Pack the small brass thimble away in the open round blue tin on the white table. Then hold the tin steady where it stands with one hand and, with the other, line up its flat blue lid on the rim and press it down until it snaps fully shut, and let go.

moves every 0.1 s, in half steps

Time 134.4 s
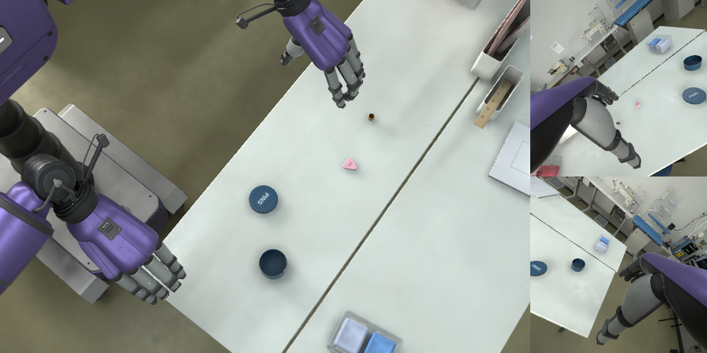C570 R423839329500600500577500436168t526482716i537682718m507683719r478684713l451681680e316772260 L528850451500600500423500564168t526518716i537318718m507317719r478316713l451319680e454842564

R497498501 L497498501
hold
Li502500500m501500500r500518502l500504502
Li503500500m502500500r501572489l503539511
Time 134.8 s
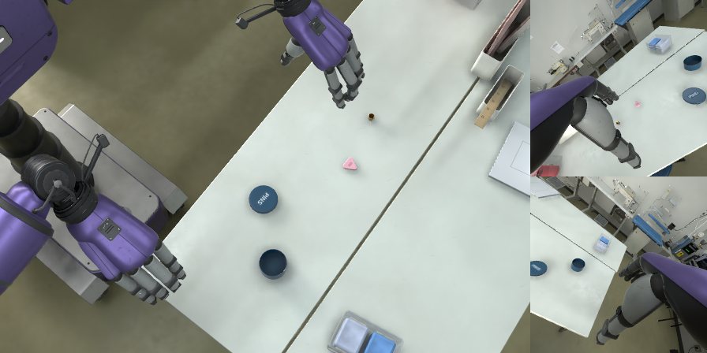C570 R423839329500600500577500436168t526482716i537682718m507683719r478684713l451681680e316772260 L529850451500600501423500564168t526518716i538318718m508317719r478330714l451324682e454842564

Li504500500m503500500r503602448l510593492
Lm503500500r504583408l513603443
Lr503535422l508562421
Lr501505462l502514441
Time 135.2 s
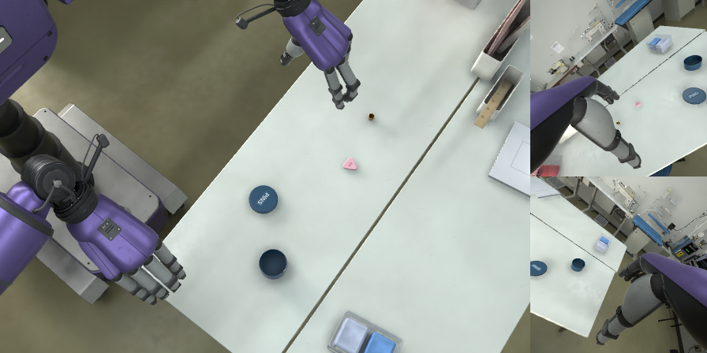C570 R423839329500600500577500436168t526482716i537682718m507683719r478684713l451681680e316772260 L528850451500600501423500563168t526519716i541318718m511317719r482430621l463435619e454842564

Ll500499479
Lr501499497l502500496
Ri499500500m500497500 Ll501500497
Ri496500500m500466497r500482502l500496502 Ll501499497
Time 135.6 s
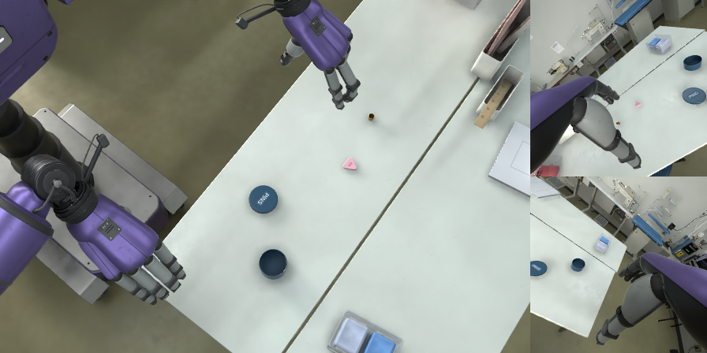C570 R423839329500600500577500436168t526482716i536682718m507680719r478683713l451681680e316772260 L529850451500600501423500564168t526519716i541318718m511317719r483429616l463433607e454842564

Ri493500499m501423474r501428488l503461511
Ri492500499m503408433r503398448l510407492 Ll500499498
Ri494501499m503437427r504418408l513397443
Rm503476451r504464428l508438421
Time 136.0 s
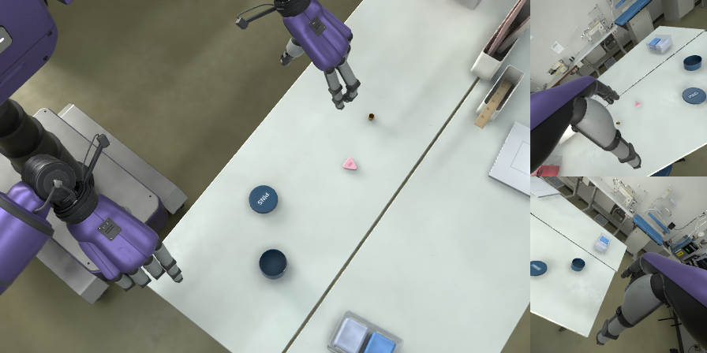C570 R423839329500600500577500436123t526481716i527683717m510578646r482570637l463569646e316772260 L529850451500600501423500564168t526519716i541318718m511317719r483429616l463432605e454842564

Ri499500500m501495482r501494468l502486441
Rm500499490l500501479
Rm500500492r500500496l501500496
Rl501500497
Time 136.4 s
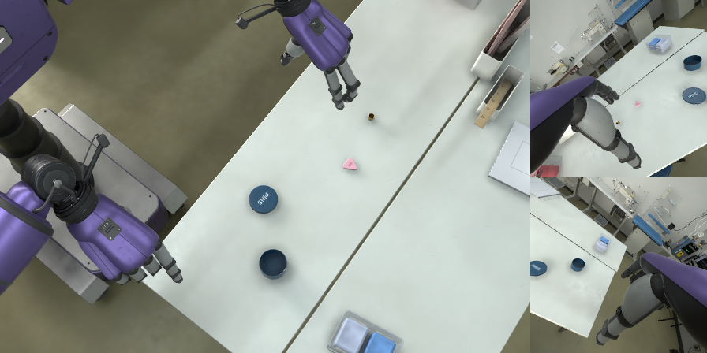C570 R423839329500600500577500436122t526481716i527683717m511576631r482569621l463566609e316772260 L529850451500600501423500564168t526519716i541318718m511317719r483429616l463432605e454842564

Rr500500496
R500508494502504494500t500507501i500485502r500501495l500502496 L501502503t500493502i500511501m500508500
R507528479508512486500t500512501i500481502 L507508503500498500500t500488502i500515501m500512500
R510546465513518479500t500513501i500484501r500501498 L514514504i500513500m500512500
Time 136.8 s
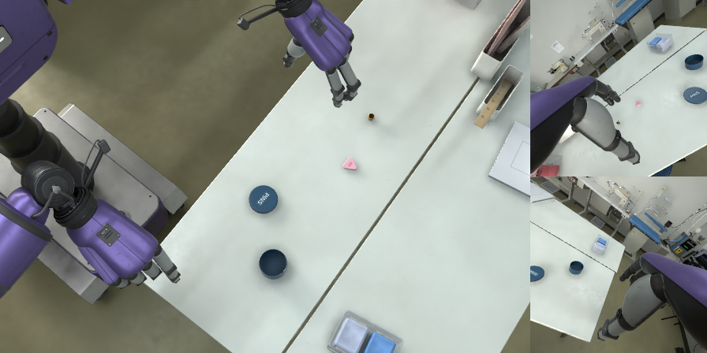C570 R424841328504600502575498434107t527489717i527668719m511576630r483570616l463568604e314776258 L529851451500600501423499563158t527512718i541329720m511325719r483429616l463432605e454842564

R511554457516520476500t500513500i500488500 L518516503500496500500t500489500i500511500m500512500
R511556459517520475500t500513500i500488500e442576474 L518518503t500491499i500512500m500512500
R511556459515522474500t500513500i500488500e446576480 L520518504499496497500t500491499i500512500m500512500
R511556457513524473500t500513500i500495500e447576482 L524520506499494497500t500490500i500511500m500512500
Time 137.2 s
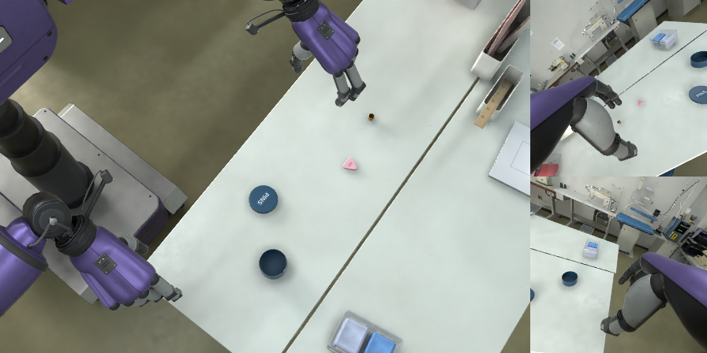C570 R429854318525596512561494421079t527508718i527650719m511576630r483570616l463568604e302790253 L535856452499600501421499561126t527497717i541347719m511342719r483429616l463432605e454843563

R511558459515522474500t500505500 L526524506499494497500t500488500i500512500m500512500
R511558459516522472500t500505500i500492500m500500498r500501498l501500499 L526526504498494499500t500488500i500512500m500512500
R511558459516524472500t500501500i500497500m500500501r500501500l501500500 L528526505499494497500t500489500i500512500m500512500
R511558459513524473500t500507500i500494500m500500499r500500499e459580505 L530526506499494497500t500489500i500512500m500512500
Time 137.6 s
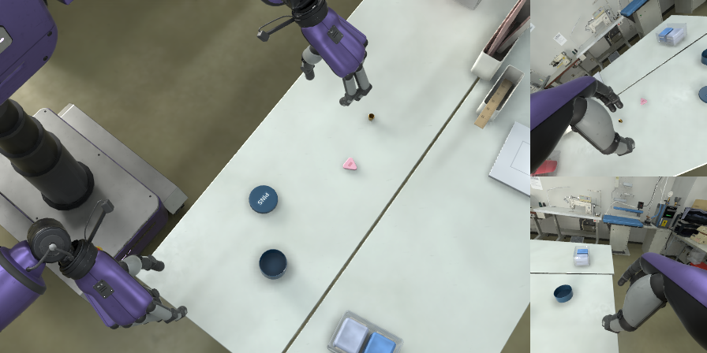C570 R433866309545588518547494412071t527514718i527645719m511576630r483570615l463569604e291806250 L541862452499600501418498558095t527482718i541362720m511359719r483429616l463432605e453844562

R512560460513524473500t500503500i500502500m500500501r500500501l500500501e464576509 L530528506499494497500t500490500i500512500m500512500
R513558462513522473500e463576511 L530528506499494497500t500490500i500512500m500512500
R512560462515522474500e466576514 L531526504500494496500t500490500i500512500m500512500
R511556463513522473500e471572518 L531526504500494496500t500490500i500512500m500512500
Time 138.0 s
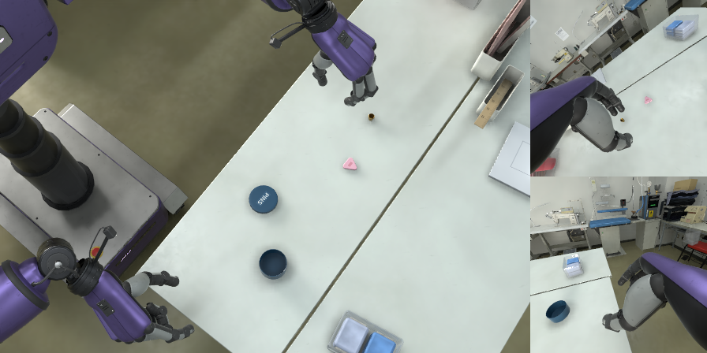C570 R438878301562576519532498405068t527517718i527647719m511576630r483570616l463569604e282820252 L548868453498600501416498555066t527469718i541379720m511375719r483429616l463432605e454846560

R509550469512520477500 L529528503497494497500t500490500i500506500m500512500
R507536477510516482500 L530526506497494497500t500489500i500506500m500505500
R502516490504510491500 L530528506500494496500t500489500m500505500
L530526506500494496500t500489500m500504500
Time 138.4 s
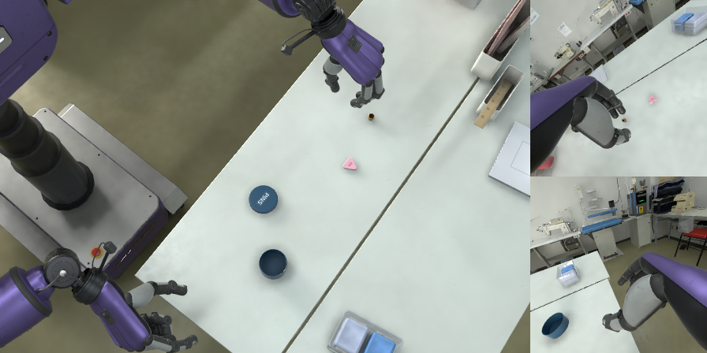C570 R440884297571568517524500403068t527517718i527647719m511576630r483570616l463569604e278830254 L555875454498600501414498551043t527455718i541386720m511384719r483429616l463432605e454848558

L528526505500494496500t500496499i500504499m500505499r500500499l501499499
L530526506498494495500t499499500i500501500m500502500r499500500
L531528504497494497500t500497499i500502499m500502499
L531528504499494497500t501488498i500505499m500505499r500500496l500500496
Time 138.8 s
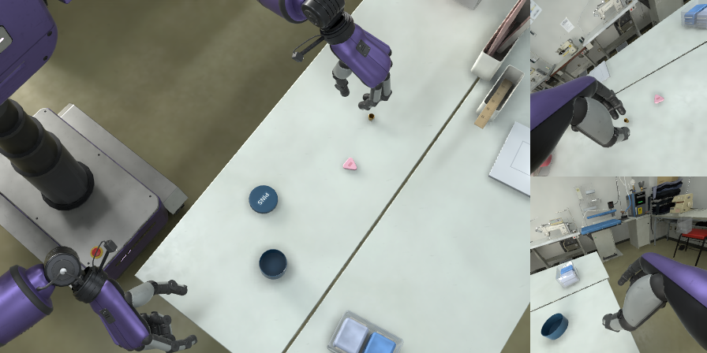C570 R440884297571568517523500403068t527517718i527647719m511576630r483570616l463569604e278830255 L562881455498600500412498548035t527450717i541389719m511388719r482429615l463431604e454849555

L529526503500494496500t500499500i500499500m501500500r500500501l500501500
L526524504500494496500t500496500i500501500m500501500r500500499l500500499
L526522504500494496500t499505501i500496501m500496501r500500503l501500502
L526520504
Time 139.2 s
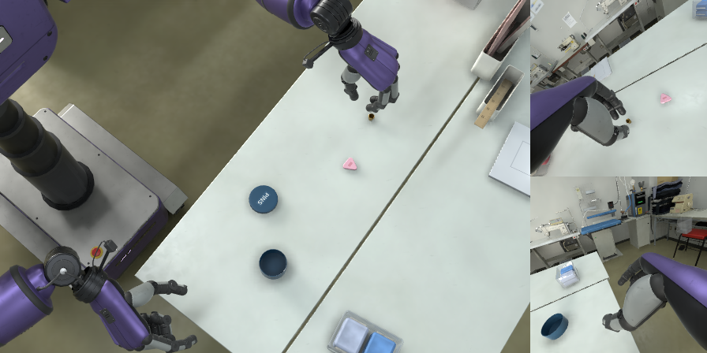C570 R440884297571568517523500403068t527517718i527647719m511576630r483570616l463569604e278830255 L569887455498600501410498544033t527448717i541389719m511388719r483430615l463432603e455851552

L524520504498496495500
L522520505498494495500
L522520505499494497500
L521518502499496497500
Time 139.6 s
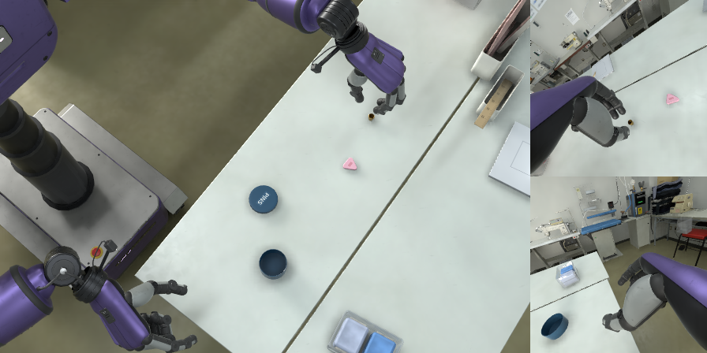C570 R440884297571568517523500403068t527517718i527647719m511576630r483570616l463569604e278830255 L573891456499600500409499542036t526450717i541387719m511387719r483430616l463432604e455852549

L518516503499496497500
L516512502500496496500
L516510504
L514512504499498497500
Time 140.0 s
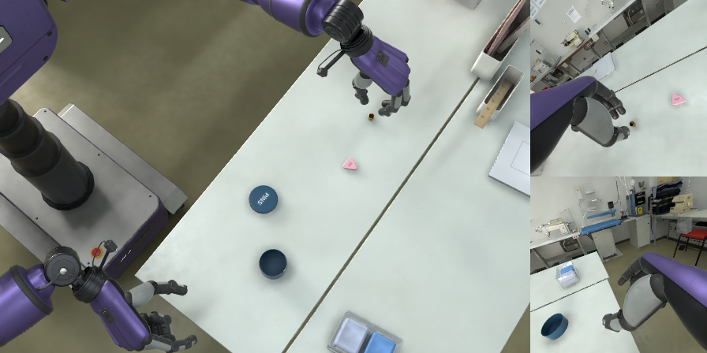C570 R440884297571568517523500403068t527517718i527647719m511576630r483570616l463569604e278830255 L578895456499600500408499540036t526450717i541387719m511387719r483430616l463432604e456852546

L512512503499496497500
L507508503
L504500502
hold
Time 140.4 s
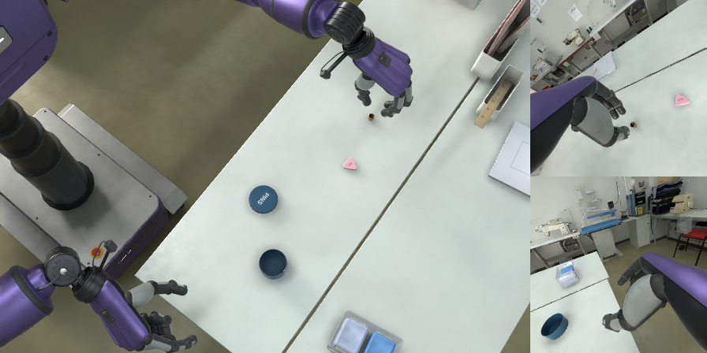C570 R440884297571568517523500403068t527517718i527647719m511576630r483570616l463569604e278830255 L580897456499600500408500539036t526450717i541387719m511387719r483430616l463432604e456853545

hold
hold
hold
L497498503
R497496501 L496496505
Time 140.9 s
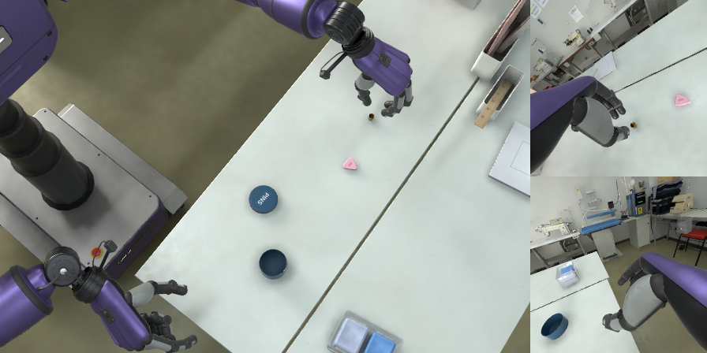C570 R440884297571568517523500403068t527517718i527647719m511576630r483570616l463569604e278830255 L580897456500600500408500538036t526450717i541387719m511387719r483430616l463432604e456853546

hold
R499496502
hold
hold
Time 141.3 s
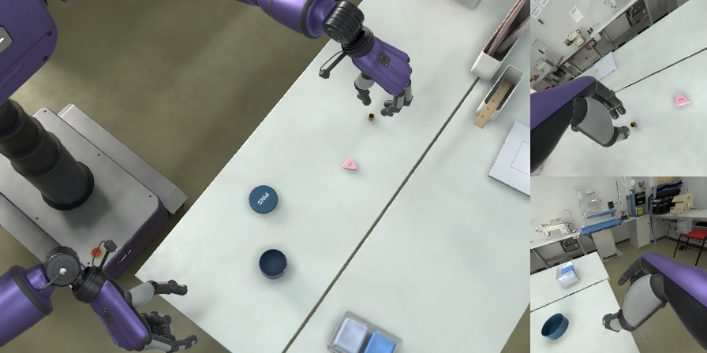C570 R440884297571568517523500403068t527517718i527647719m511576630r483570616l463569604e278830255 L580897456500600500408500538036t526450717i541387719m511387719r483430616l463432604e456853546

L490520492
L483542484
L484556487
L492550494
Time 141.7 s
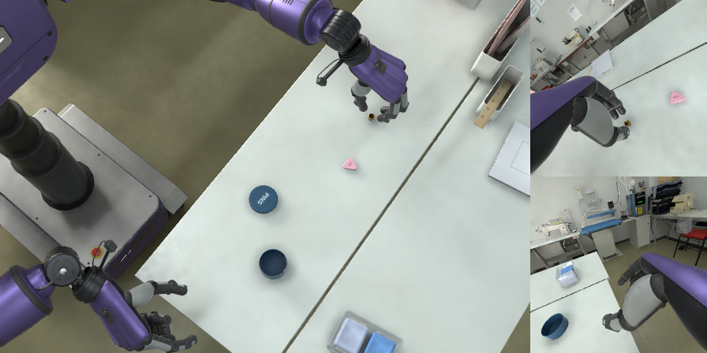C570 R440884297571568517523500403068t527517718i527647719m511576630r483570616l463569604e278830255 L578904454500600500408500538036t526450717i541387719m511387719r483430616l463432604e454856545

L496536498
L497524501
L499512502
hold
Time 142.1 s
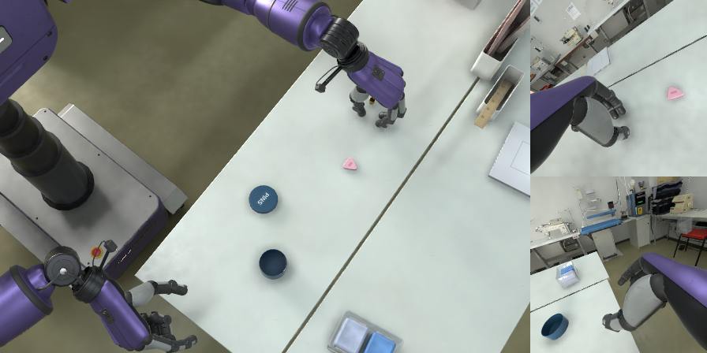C570 R440884297571568517523500403068t527517718i527647719m511576630r483570616l463569604e278830255 L578911454500600500408500539036t526450717i541387719m511387719r483430616l463432604e452858544

hold
hold
L497474503
L498452506
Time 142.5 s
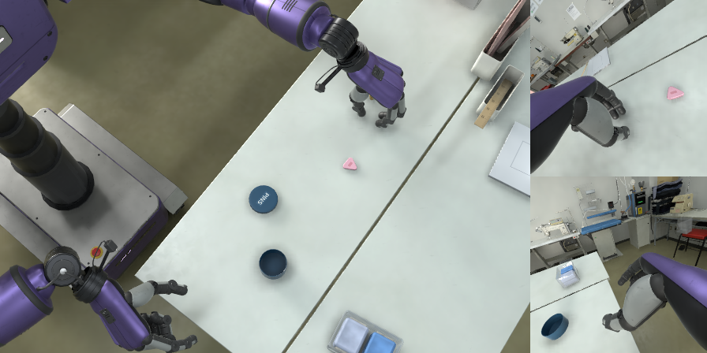C570 R440884297571568517523500403068t527517718i527647719m511576630r483570616l463569604e278830255 L577909454500600500408500538036t526450717i541387719m511387719r483430616l463432604e452858545

L503434519
L505438535
L509460551
L509484558
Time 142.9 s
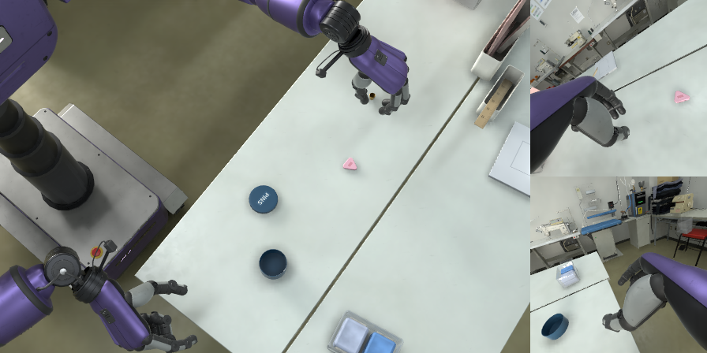C570 R440884297571568517523500403068t527517718i527647719m511576630r483570616l463569604e278830255 L578898458501600500408501538036t526450717i541387719m511387719r483430616l463432604e454853549

L509496558
L507498551
L505498539
L503498529502498501500
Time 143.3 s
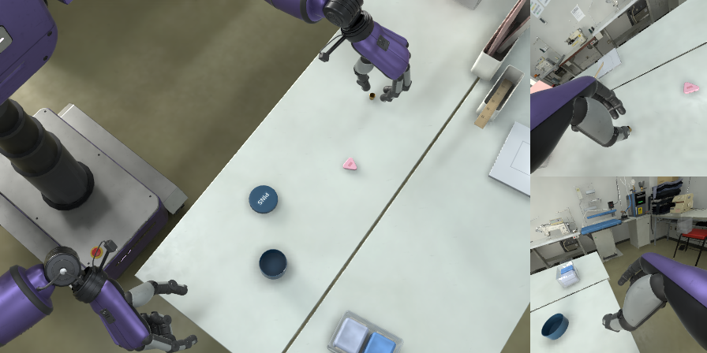C570 R440884297571568517523500403068t527517718i527647719m511576630r483570616l463569604e278830255 L580897470500600499408501539036t526450717i541387719m511387719r483430616l463432604e452851555

L501498518
hold
hold
hold
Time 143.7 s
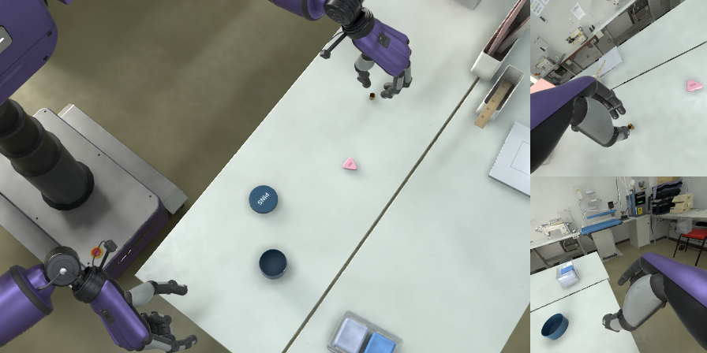C570 R440884297571568517523500403068t527517718i527647719m511576630r483570616l463569604e278830255 L581897472500600500408500538036t526450717i541387719m511387719r483430616l463432604e452851556

hold
hold
hold
L494522504
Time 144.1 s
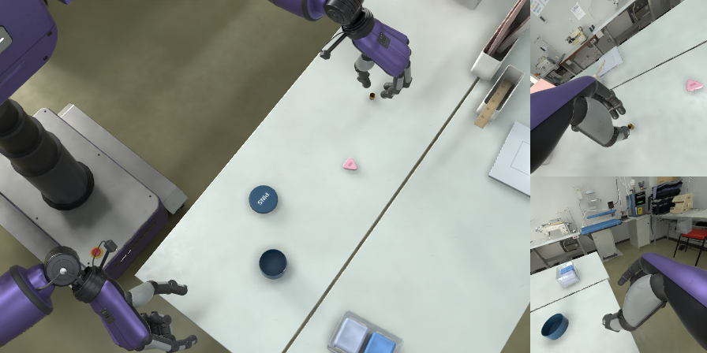C570 R440884297571568517523500403068t527517718i527647719m511576630r483570616l463569604e278830255 L581897472500600500408500538036t526450717i541387719m511387719r483430616l463432604e452850556

L490546504
L490558504
L495548502498500499500
L497534503
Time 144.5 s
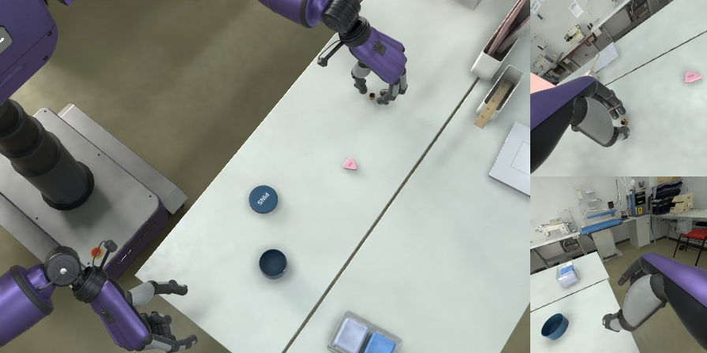C570 R440884297571568517523500403068t527517718i527647719m511576630r483570616l463569604e278830255 L579908472499600500408500538036t526450717i541387719m511387719r483430616l463432604e449854556

L497524503
hold
hold
L497496501
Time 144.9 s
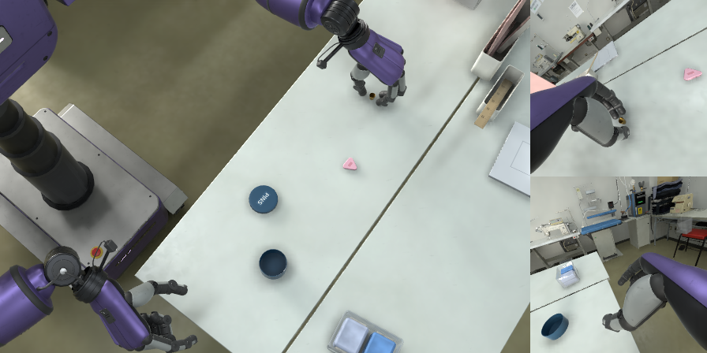C570 R440884297571568517523500403068t527517718i527647719m511576630r483570616l463569604e278830255 L579911472500600500408500538036t526450717i541387719m511387719r483430616l463432604e448855556

hold
L499500502
hold
Lt500495500i500505500m500505500
hold
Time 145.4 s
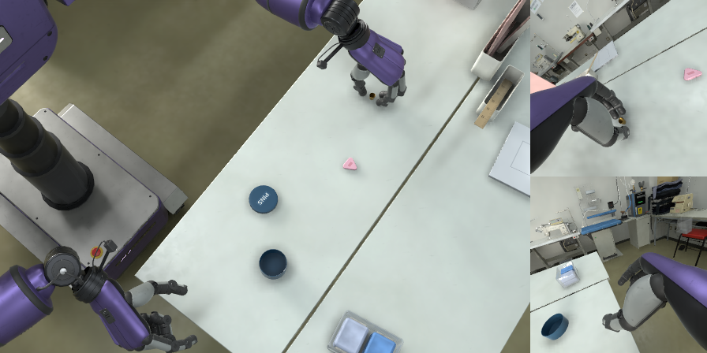C570 R440884297571568517523500403068t527517718i527647719m511576630r483570616l463569604e278830255 L580911472500600500408500538034t526449717i541388720m511388719r483430616l463432604e449855556

Li500505500m500505500
Lt500497500i500505500m500505500
Lt500497500i500505500m500505500
Lt500497500i500505500m500505500
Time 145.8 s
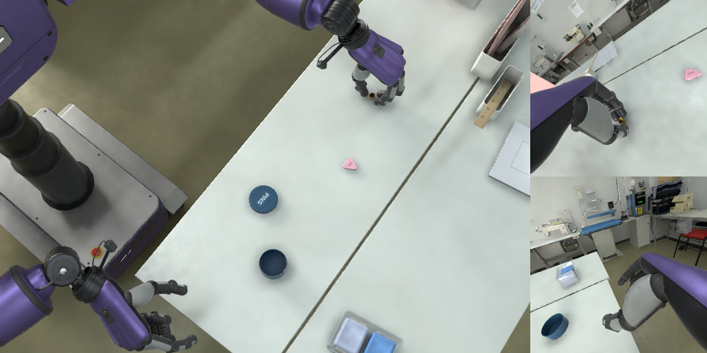C570 R440884297571568517523500403068t527517718i527647719m511576630r483570616l463569604e278830255 L580911472500600500408500538022t527443717i541396720m511395719r483430616l463432604e448855556

Lt500497500i500505500m500505500
Lt500497500i500505500m500505500
Lt499497501i500506500m500505500
Lt499497501i500506500m500505500
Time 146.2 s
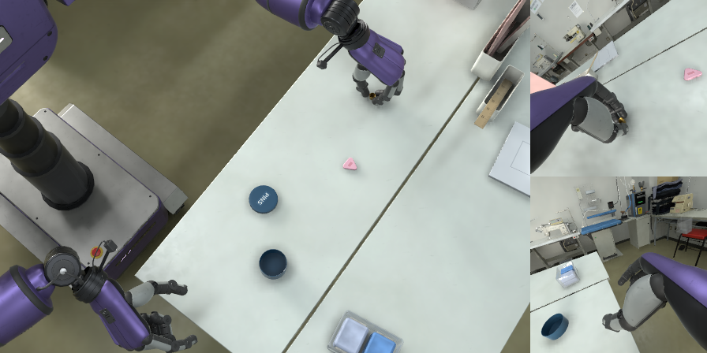C570 R440884297571568517523500403068t527517718i527647719m511576630r483570616l463569604e278830255 L580911472500600500408500538012t527440718i541402720m511401719r483430616l463432604e448855556

Lt500495500i500506500m500505500
Lt500499500i500502500m500501500
Lt500495498i500502499m500501499r500500499
Lt501492497i499502498m500502498r500500495l500499496
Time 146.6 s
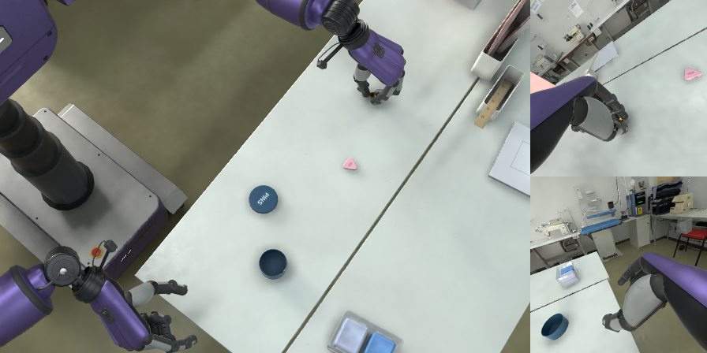C570 R440884297571568517523500403068t527517718i527647719m511576630r483570616l463569604e278830255 L580911472500600500408500538007t526438718i542406720m511404720r483430616l463432604e448855556

Lt501490497i499504498m500504498l501499495
Lr500500495l501499496
L497488501r500500495l501499496
L497470501i499505498r500499495l501499496
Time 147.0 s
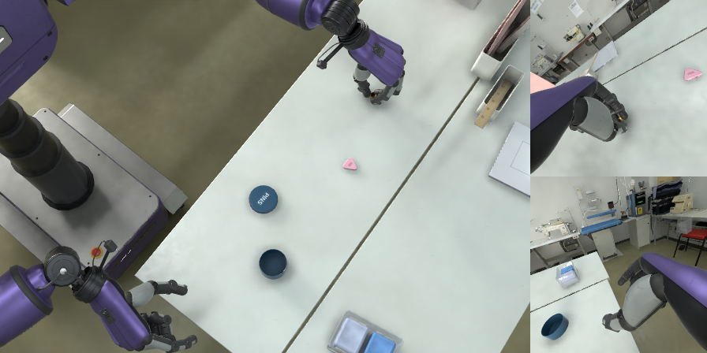C570 R440884297571568517523500403068t527517718i527647719m511576630r483570616l463569604e278830255 L579910472500600500408500538003t526435717i542406719m511405719r483430609l463430598e449855556

L497446501r500499495l501499496
L494428498r500499495l500499496
L483424478r499499495l500499496
L466432451i499504499r499499495l500499496
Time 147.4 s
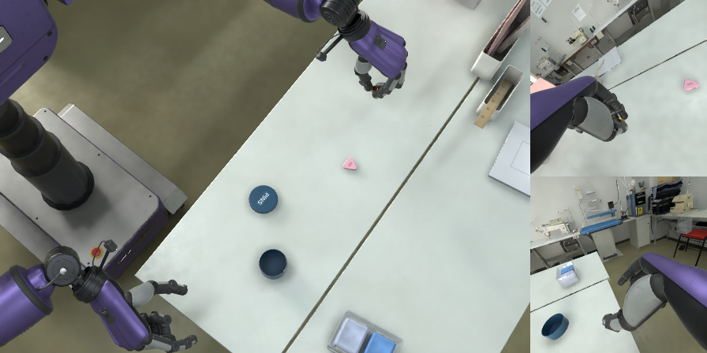C570 R440884297571568517523500403068t527517718i527647719m511576630r483570616l463569604e278830255 L579899471501600499407501538003t526435717i542406719m511405719r483429603l463429593e451852557

L453454426
L445478412r500498497l500499498
L441496406
L440500406r499497499l500499499
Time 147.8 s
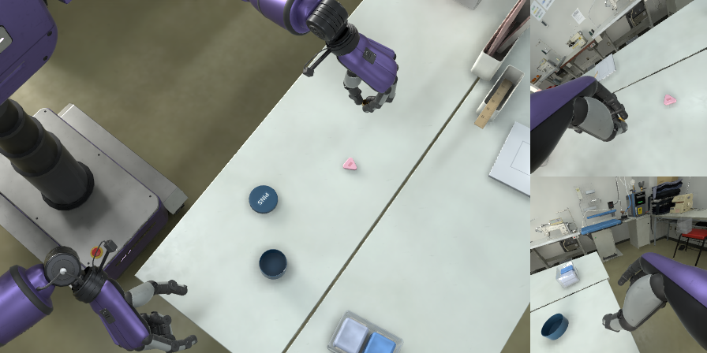C570 R440884297571568517523500403068t527517718i527647719m511576630r483570616l463569604e278830255 L568891453501600500407501537003t526435717i542406719m511405719r483427599l462427590e453854550

L438498405
L440496406
L440498406
L440500406
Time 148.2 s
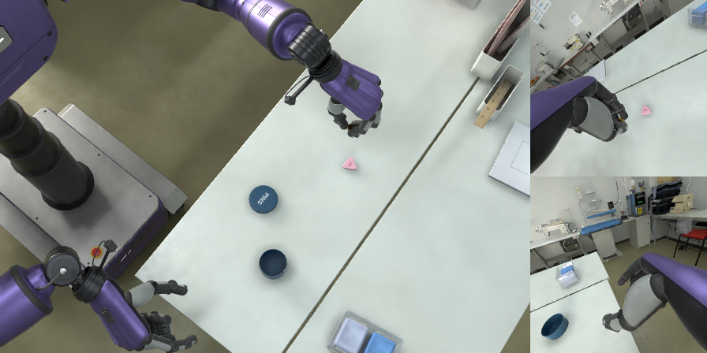C570 R440884297571568516523500403068t527517718i527647719m511576630r483570616l463569604e278830255 L555890432501600500407501537003t526435717i542406719m511405719r482425598l461426589e454860538

L440500406
L441498406
L441498406
L441496406
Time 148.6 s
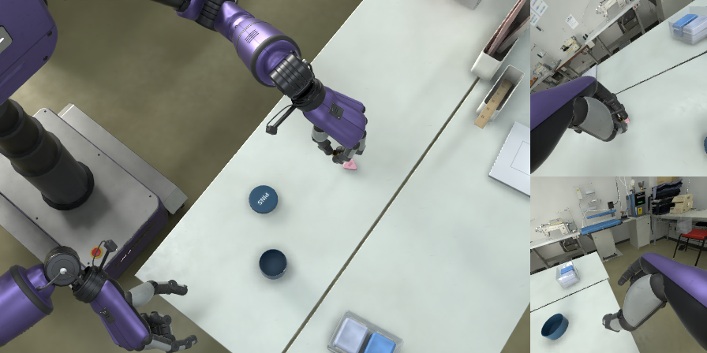C570 R440884297571568516523500403068t527517718i527647719m511576630r483570616l463569604e278830255 L543891411501600500407500537003t526435717i542406719m511405719r482425598l461426589e454864523

L441496408
L441496408
L439500407499504502500
L441498406e497504412
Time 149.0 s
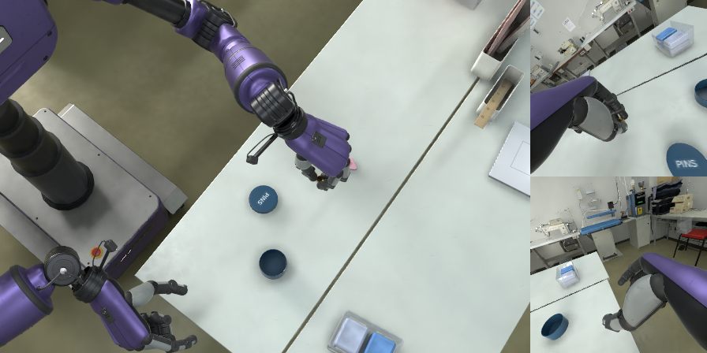C570 R440884297571568516523500403068t527517718i527647719m511576630r483570616l463569604e278830255 L531890391500600500408500538003t526435717i542406719m511405719r482425598l461426589e453867507

L441498406497502501500e496502412
L441496406e492502410
L441498408
L442498411
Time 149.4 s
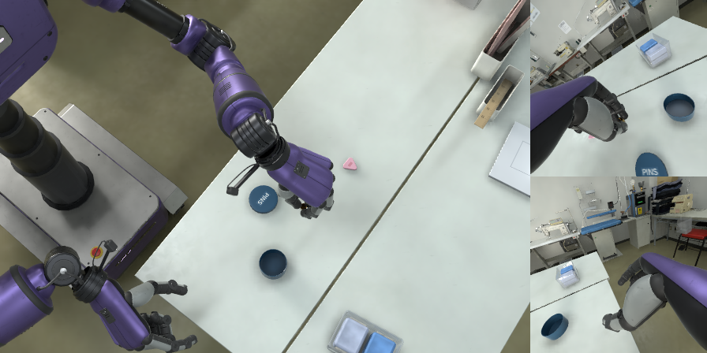C570 R440884297571568516523500403068t527517718i527647719m511576630r483570616l463569604e278830255 L519890370499600500408499538003t526435717i542406719m511405719r482425598l461426589e451868490

L444496416
L450496423
L457498432
L463498443
